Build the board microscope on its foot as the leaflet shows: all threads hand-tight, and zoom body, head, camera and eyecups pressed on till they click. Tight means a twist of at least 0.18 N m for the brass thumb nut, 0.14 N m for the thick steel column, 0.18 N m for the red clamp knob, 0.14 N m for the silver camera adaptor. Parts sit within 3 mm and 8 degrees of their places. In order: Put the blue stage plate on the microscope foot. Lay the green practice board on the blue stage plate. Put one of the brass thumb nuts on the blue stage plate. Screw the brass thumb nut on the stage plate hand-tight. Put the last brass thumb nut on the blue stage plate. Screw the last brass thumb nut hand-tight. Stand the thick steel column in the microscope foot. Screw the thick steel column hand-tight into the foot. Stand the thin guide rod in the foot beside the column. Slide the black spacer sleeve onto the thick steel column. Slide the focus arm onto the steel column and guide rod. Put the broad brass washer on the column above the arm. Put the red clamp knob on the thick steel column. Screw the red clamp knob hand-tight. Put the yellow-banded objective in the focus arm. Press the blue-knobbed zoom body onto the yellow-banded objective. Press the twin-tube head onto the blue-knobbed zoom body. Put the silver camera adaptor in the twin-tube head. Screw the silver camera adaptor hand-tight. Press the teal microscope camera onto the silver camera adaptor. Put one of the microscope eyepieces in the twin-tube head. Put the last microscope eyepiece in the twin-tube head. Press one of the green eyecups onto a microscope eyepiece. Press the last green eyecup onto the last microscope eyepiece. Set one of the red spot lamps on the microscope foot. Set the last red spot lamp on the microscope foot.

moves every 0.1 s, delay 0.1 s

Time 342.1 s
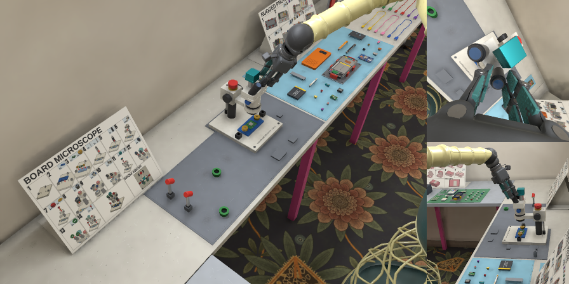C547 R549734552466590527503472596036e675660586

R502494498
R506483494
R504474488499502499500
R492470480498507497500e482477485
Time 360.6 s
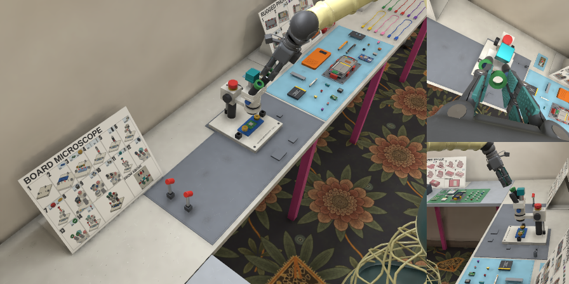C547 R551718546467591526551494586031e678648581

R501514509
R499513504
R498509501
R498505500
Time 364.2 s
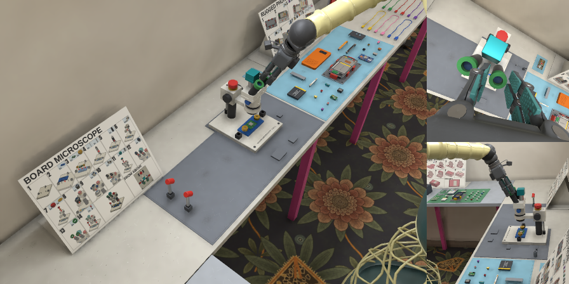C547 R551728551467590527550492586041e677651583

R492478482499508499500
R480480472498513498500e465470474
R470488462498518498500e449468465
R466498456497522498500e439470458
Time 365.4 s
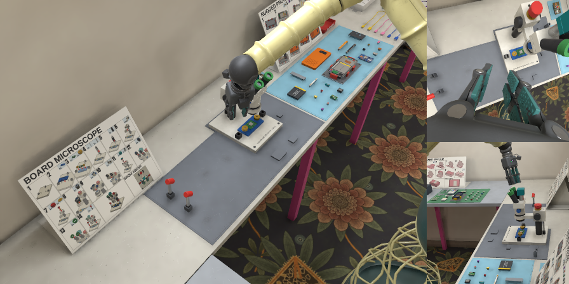C547 R514735502498595531598495520034e614635535

R468522459496521501500e459518463
R468522459497521502500e461521462
R468523458497521502500e463523462
R467523458497521502500e465525462
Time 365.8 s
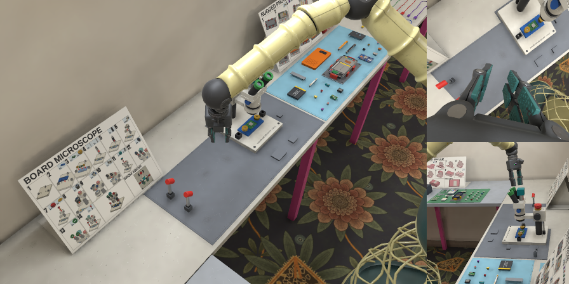C547 R500745483507596526599497488034e597645518

R467522459497521503500e467527463
R468523458497521503500e470529462
R468523459497521503500e471531461
R469521461498520503500e475531463
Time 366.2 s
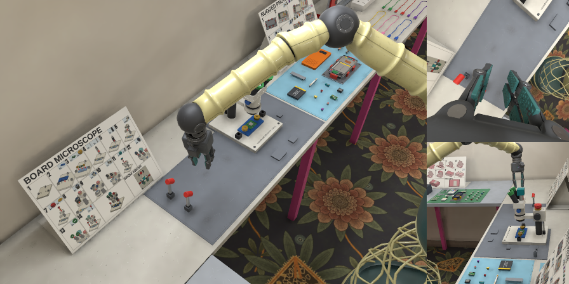C547 R486755465511598519590498457034e583658500

R472519466498517503500e480529467
R477517473499514503500e486525473
R484516481499511503500
R490516488499507502500
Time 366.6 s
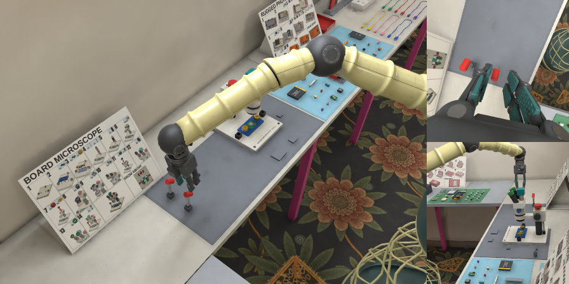C547 R476763452512598514578499438034e575669488

R494515496
R497512499
R499507501500500501500
R501503501
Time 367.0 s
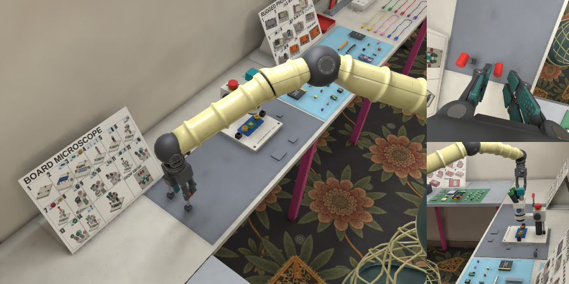C547 R474768450512598513577500436034e574673485

R501501501
R500500500
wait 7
R500500501
hold
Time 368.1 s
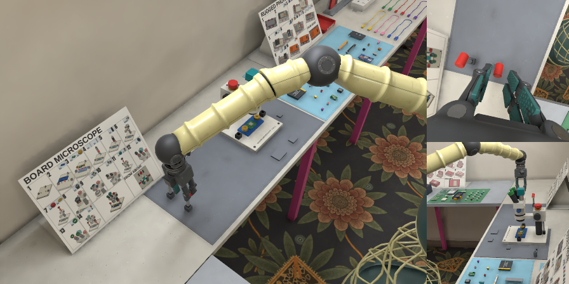C547 R475769451511598513577500436034e574673486

hold
hold
R501504500
R500510501
R500516501501500501500e498509503
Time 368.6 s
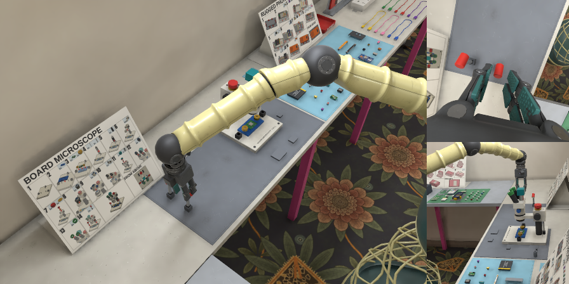C547 R475770451511598513577500436034e573674486

R500519501e497511503
R500517500500500500500e497510499
R500513500
R501509499
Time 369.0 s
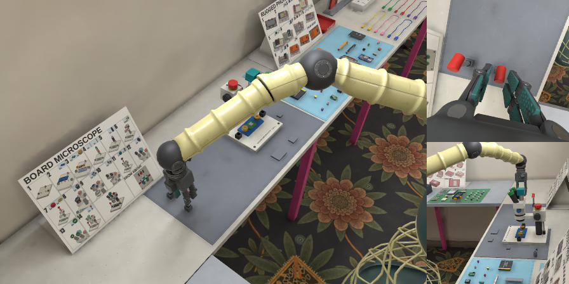C547 R474777451511598514577501436034e572678486

R501505500
hold
hold
R499500500500500500477
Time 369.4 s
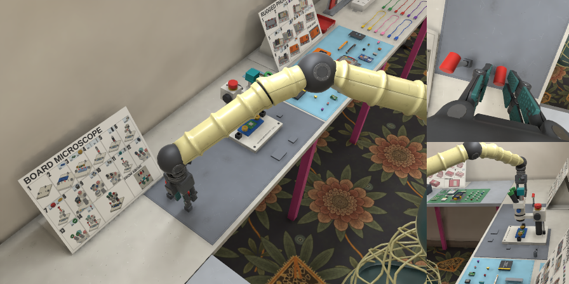C547 R475779451511598514577501436034e572679486

hold
hold
hold
hold
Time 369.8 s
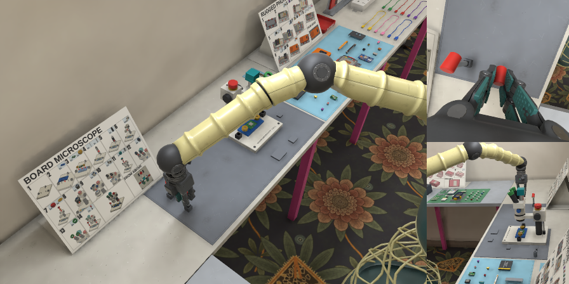C547 R474779451511598514577501436019e572679486

hold
R501482500
R502467502
R509466515e510475518
R518479530e514474532
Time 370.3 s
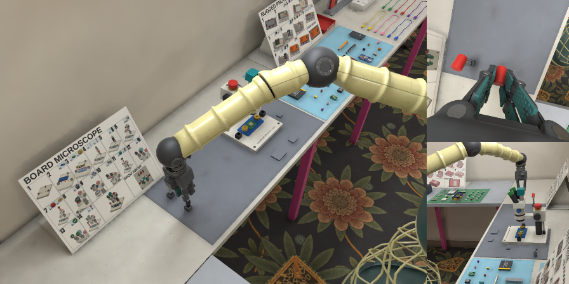C547 R476769454510598514577501436019e574672489

R523489542e518474540
R526493546e520477541
R527495546e521479540
R528495547e522481541
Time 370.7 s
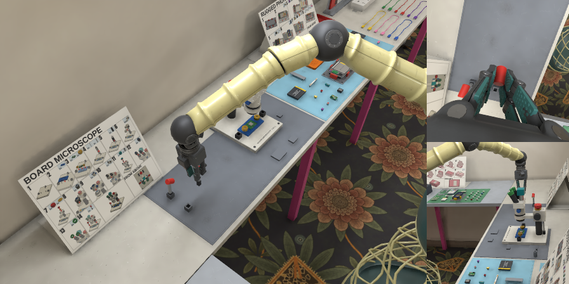C547 R487766473510599514577501436019e583661506

R528496548e523483540
R527496549e524485538
R527495547e525486536
R527495547e527487536
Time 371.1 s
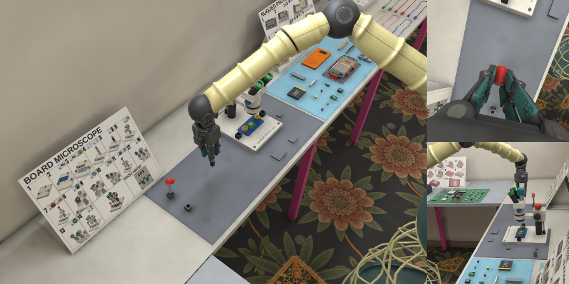C547 R499764494510599514577501436019e594654523

R527495547e527489535
R527496548e528491534
R527495548e529492533
R527496546e529493531
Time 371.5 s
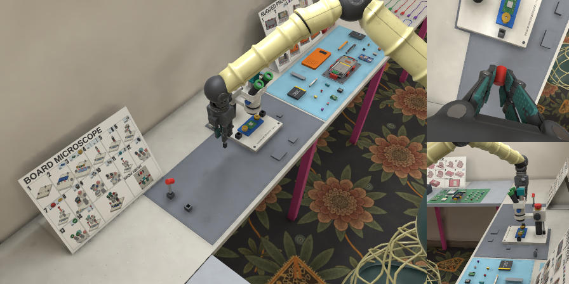C547 R511763515510599513577501436019e606650539

R524496542e526494526
R521497535e523496522
R516501527e517499517
R512505520501499500500e511502513
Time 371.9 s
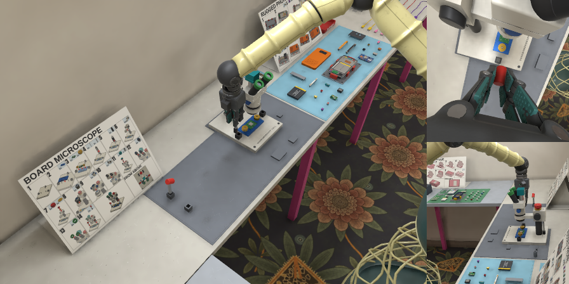C547 R520762531511599513577500436019e616648549

R506509512
R503510505
R501508501
R500505500
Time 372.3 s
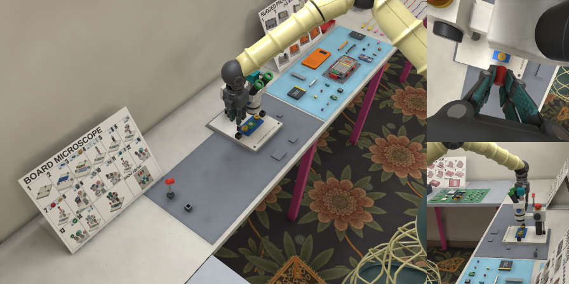C547 R522766534511598514577501436019e617650551

hold
hold
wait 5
R501501499
R501503498
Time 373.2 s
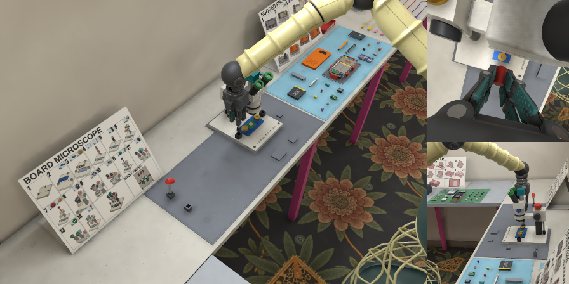C547 R522767534511598514577501436019e617650551

R501504498501500500500
R501505498
R501505499
R500505499
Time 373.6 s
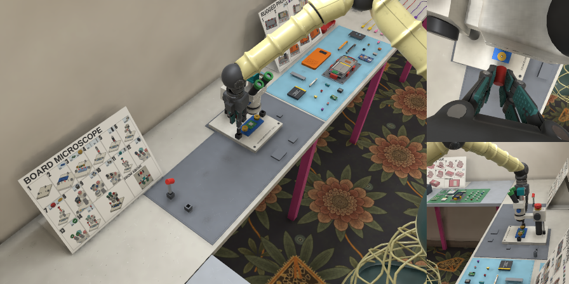C547 R522769534510598515577502436019e616650550

R500506500
R500506500
R500505499
R501505499e499505502
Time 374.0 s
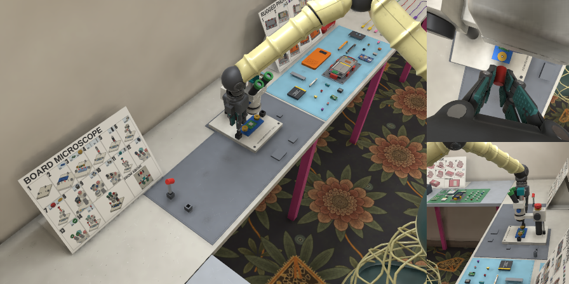C547 R522772534511598515577501436019e614651550

R501505499
R500505499
R500505499
R500505499
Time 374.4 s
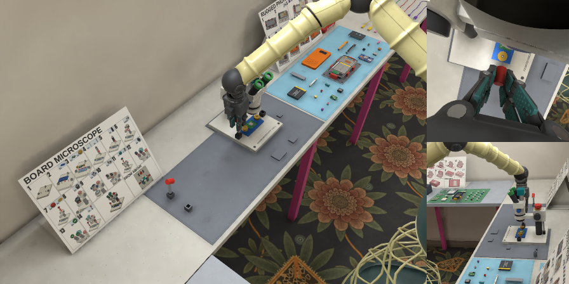C547 R522774534510598515577502436019e614653550

hold
hold
hold
hold
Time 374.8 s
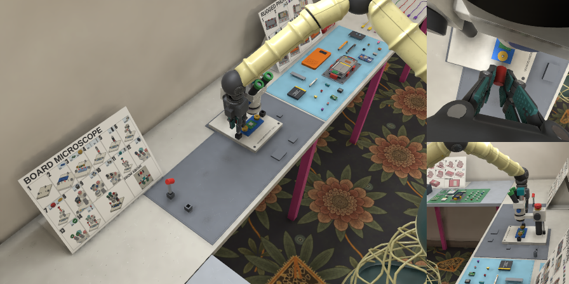C547 R522775534510598515577502436019e614653550

R500500499500500500515
R500500499500500500509
hold
hold
R501496500
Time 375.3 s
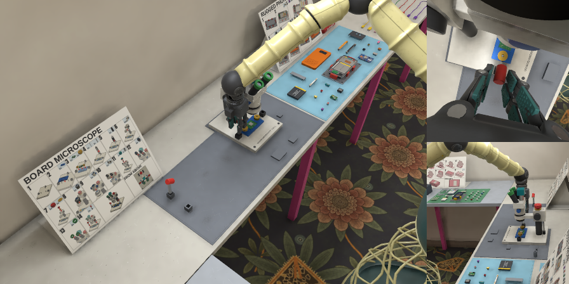C547 R522775534510598515577502436028e613653550

R500482500
R498468497e508488500
R485469482e496492490
R471481468e478500477
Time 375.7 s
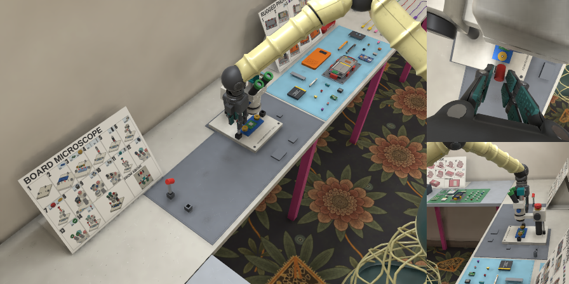C547 R521766533510598515577502436028e615649548

R461493458500501499500e467506467
R459498455499501499506e464511464
R459499455e465513462
R459499455500500501500e466515461
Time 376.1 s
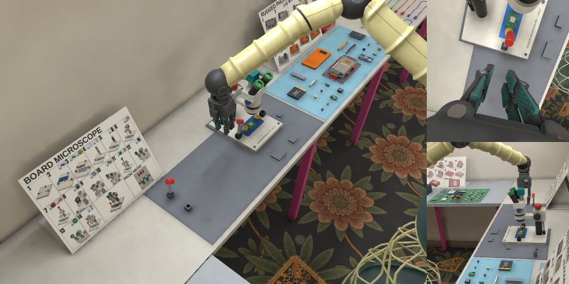C547 R505763515512598514576500436033e600653533

R458500454e467518461
R458500454e468520459
R459499455e469522457
R459499455e471526455
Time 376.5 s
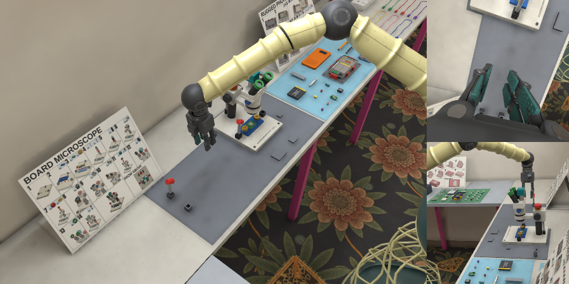C547 R487762495512598514576500435034e585662515

R458499454500501501500e472530452
R459500456
R463500460
R468501466500500501500
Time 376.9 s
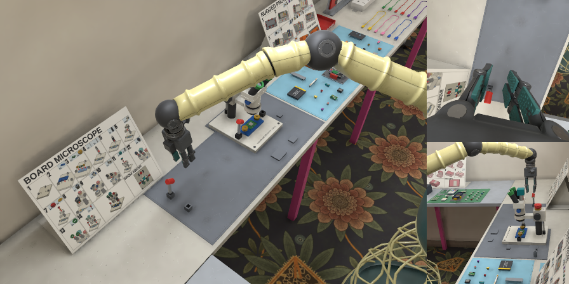C547 R469762476512598514576500435034e574677493

R475503474
R481507481
R489511490
R495513495
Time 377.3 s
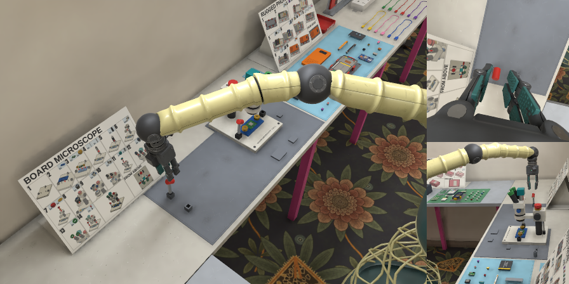C547 R459764465512598514576500435034e569690479

R499510499
R500506500
hold
hold
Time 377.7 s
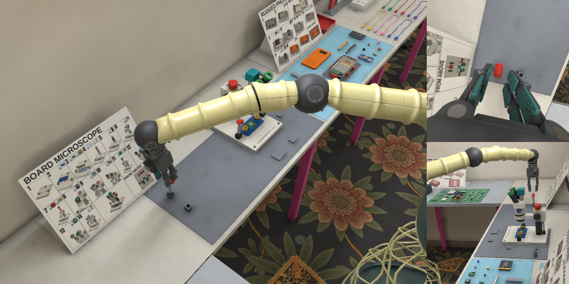C547 R458768464511598514576501435034e569692478

hold
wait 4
R500505500
R500511501
R500517500
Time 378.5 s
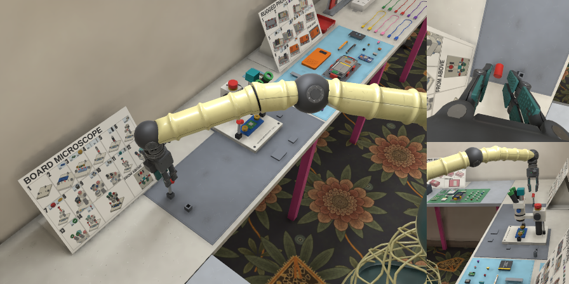C547 R458769464511598514576501435034e568693478

R500519500
R501518500e500511504
R500514500
R500509500
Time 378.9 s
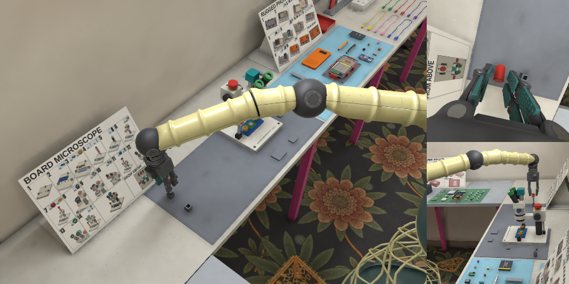C547 R458777464511598514576501435034e568698478

R500506500
hold
hold
R500499500500500501477
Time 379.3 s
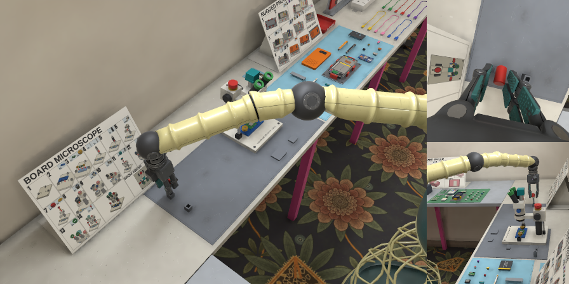C547 R458779465511598514576501435034e568699478

hold
hold
hold
hold
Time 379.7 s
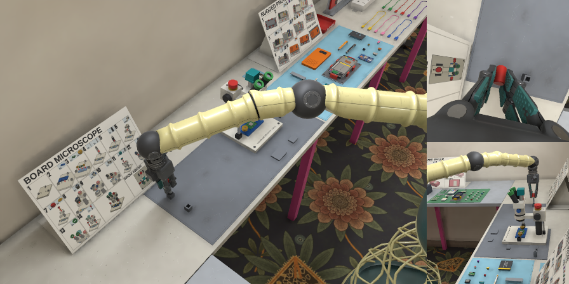C547 R458779465510598514576501435019e568698479

hold
R500483500
R502466501500498499500
R508455508500492500500
R516456517500486500500
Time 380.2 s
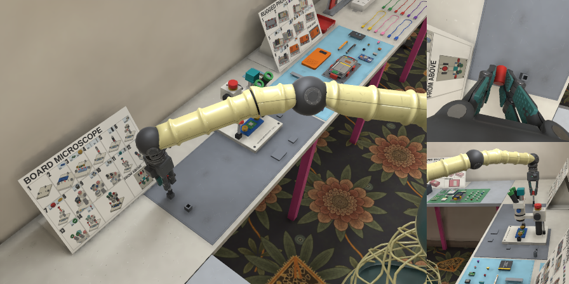C547 R459770465510598514578501437019e570688482

R524460528499478500500e520444547
R530466534499471499500e527447556
R534468538499468499500e531452558
R534468537500467499500e534458554
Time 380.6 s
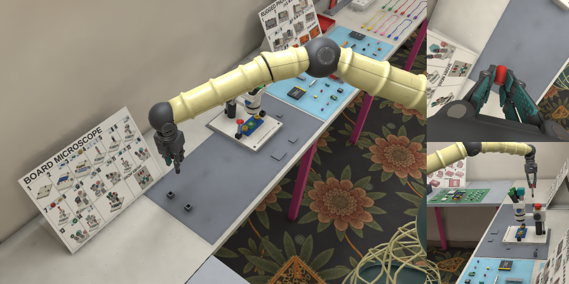C547 R470754478504598517595502468019e581664504

R534469538500467499500e536464552
R534469538500467499500e538469551
R533469538500468499500e540475551
R533468538500468499500e542480550
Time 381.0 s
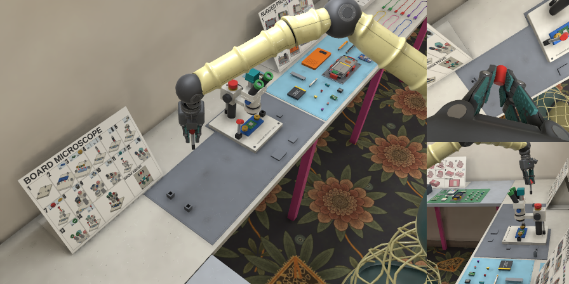C547 R484741494496598518598501517019e598650527

R533469538500467499500e544485549
R534469538500467499500e545490549
R534469538500468499500e546494547
R533469538500468499500e546498544
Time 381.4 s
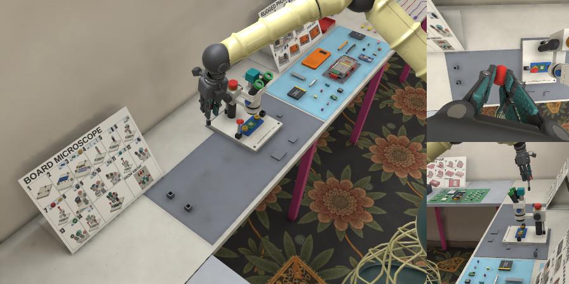C547 R499728511488598514579501562019e617645548

R533469538500467499500e547503543
R533469538501467500500e546506540
R534470538501468500500e546509538
R534469538500468499500e544512534
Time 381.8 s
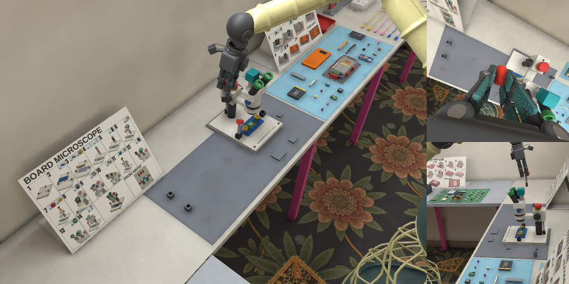C547 R514715527483598507540500592019e638647566

R533469538500468499500e541514530
R533470538501467499500e539515527
R534473539501466499500e537517525
R536479540500466499500e536520524
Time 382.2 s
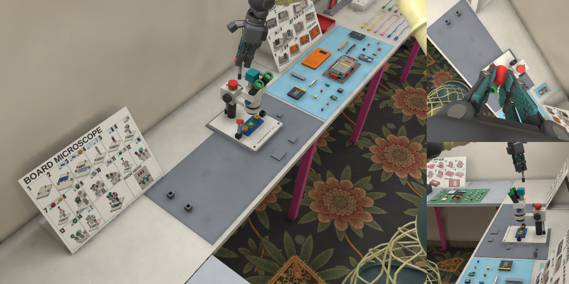C547 R528702544482598499492499600019e656654578

R537490541500465499500e535524523
R536503541501465499500e533528522
R530523534501471499500
R522541525500478499500
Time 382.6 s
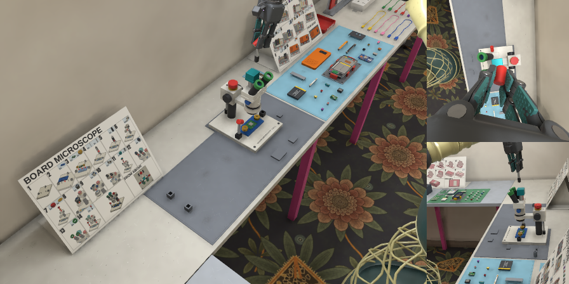C547 R544700561484598491444499583019e671665588

R514553516500485499500
R510557511500491500500e512528511
R507557506501494500500e508526509
R506558505500495500500
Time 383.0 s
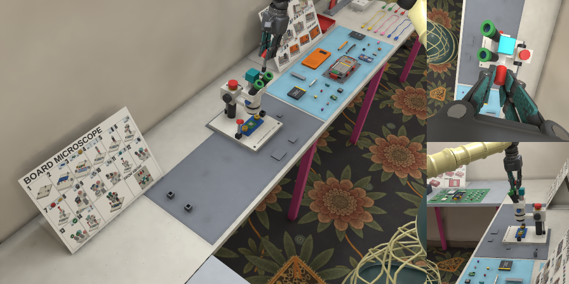C547 R550723568487598488428499570019e676677593

R504557504500496500500
R504557503500497500500
R504550503500497501500
R503543502500497501500e502517504
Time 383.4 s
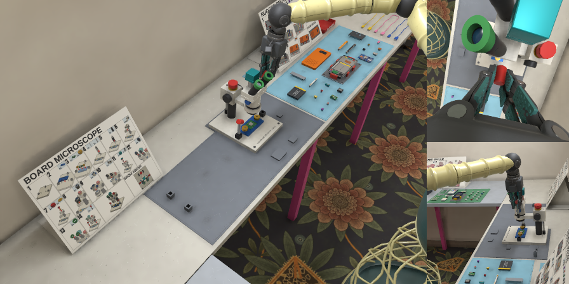C547 R551748570489599487424500565019e677684595

R503534501
R502528500
R500520499
R500515499
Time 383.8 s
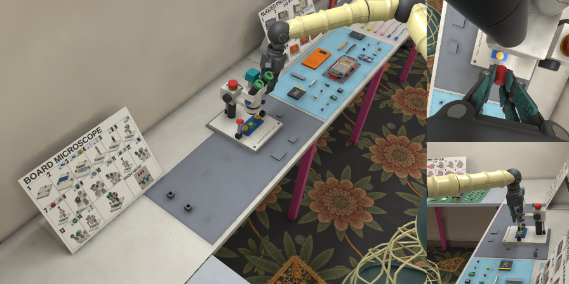C547 R552763570488598487423499564019e677688595

R500509500
R500504500
R500501499
hold
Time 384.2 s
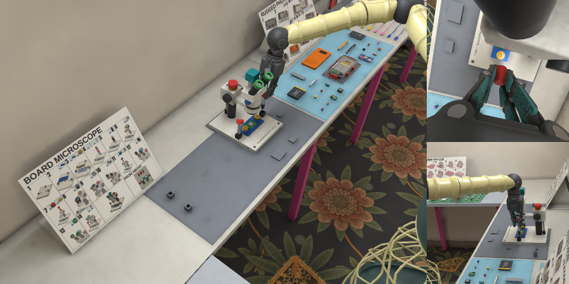C547 R552767571488598487423499564019e676689595

hold
hold
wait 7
R501500498
R501503498500500499500
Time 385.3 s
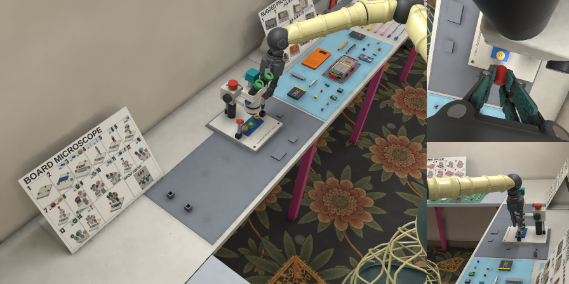C547 R552767570488598487423499564019e676689595

R500505498499500499500
R500505498
R501505499
R501505499
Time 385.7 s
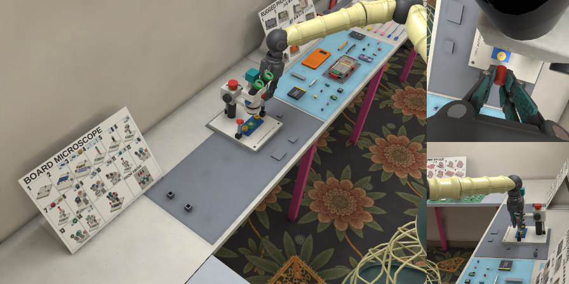C547 R552769570489598486423501564019e675689595

R500505499
R500505499
R500505499
R500505500
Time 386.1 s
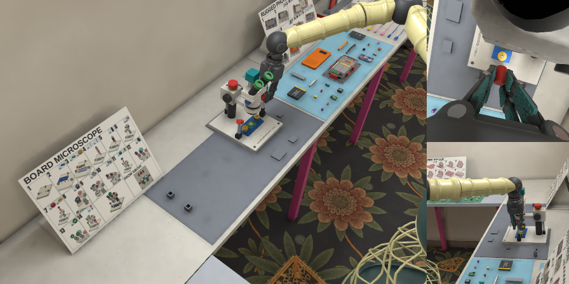C547 R552771570489598486423501564019e675689595

R500505500
R500505500
R500505499
R500505499
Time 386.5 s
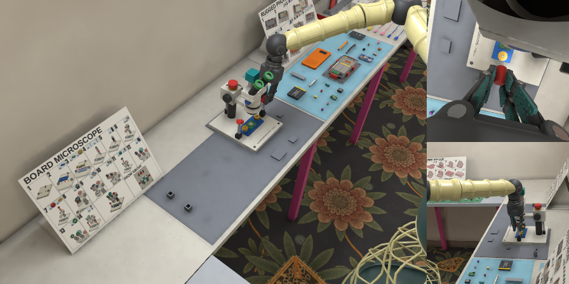C547 R552774570489598486423501564019e674690595

R500504500
R500502500
hold
hold
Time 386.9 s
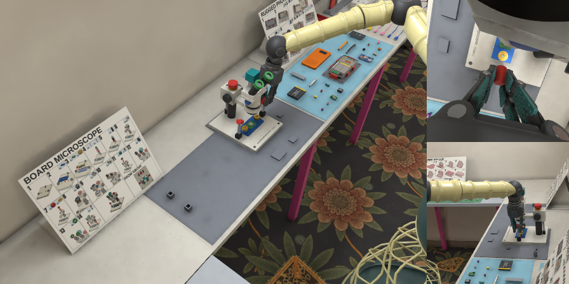C547 R552775570489598486423501564019e674690595

R500500499500500500514
R500500499500500500509
hold
hold
R500495500
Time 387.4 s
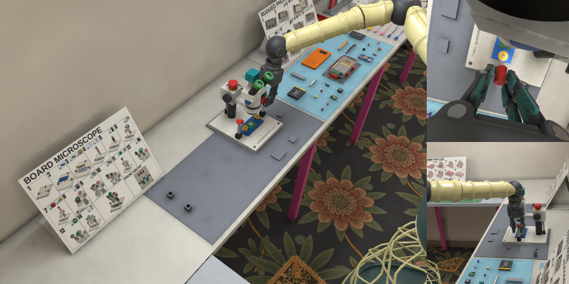C547 R552776570489598486423501564028e674690595

R500484500
R503471501e508498501
R513459505e520500503
R523455510e529501504
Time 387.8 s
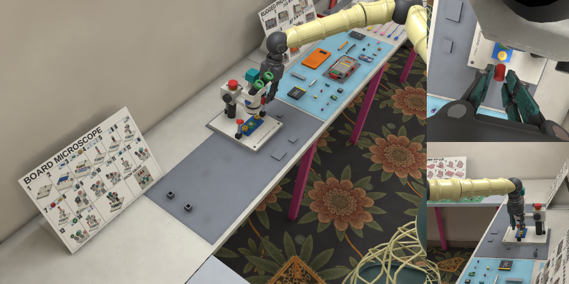C547 R554767571489598486423501564028e679689596

R528453514e532503504
R527457514e531508504
R522466511e522506502
R517475509e515503501
